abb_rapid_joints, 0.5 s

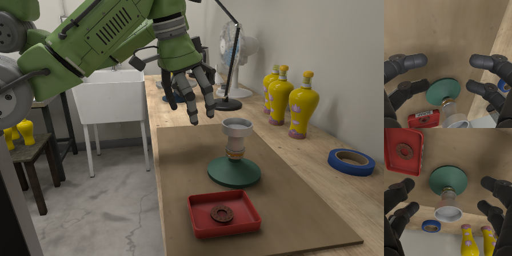R joints -19 -36 87 78 113 155 25, 438 -78 1110, 24 7 -97, -30 95 0, 84, tips 18 -50 146, 18 50 147, -18 50 147, -18 -50 147. L joints -3 -32 83 72 131 133 -40, 499 176 1074, 31 -2 -95, 95 10 30, 47, tips 19 32 131, 18 -31 130, -18 -31 131, -18 32 131. Torso joints 812. Base. Camera 364 -567 1274, 15 91 -39, 99 -16 0
T_ROB_R: MoveAbsJ [-18.9,-35.7,87.4,78.4,113.1,155.3,24.5], vmax, fine, tool0;
T_ROB_R: g_MoveTo 84.1;
T_ROB_R: Set_thumb [18.5,-50.1,146.4];
T_ROB_R: Set_index [18.4,50.0,146.8];
T_ROB_R: Set_middle [-18.4,50.1,146.7];
T_ROB_R: Set_ring [-18.4,-50.5,146.6];
T_ROB_L: MoveAbsJ [-2.9,-32.0,82.9,72.0,131.4,132.6,-40.5], vmax, fine, tool0;
T_ROB_L: g_MoveTo 47.1;
T_ROB_L: Set_thumb [18.9,31.7,130.8];
T_ROB_L: Set_index [18.4,-31.4,130.5];
T_ROB_L: Set_middle [-18.4,-31.3,130.8];
T_ROB_L: Set_ring [-18.4,32.0,131.1];
Set_torso [812.1];
Set_base [0.0,0.0,0.0];

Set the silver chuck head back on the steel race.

Stop;
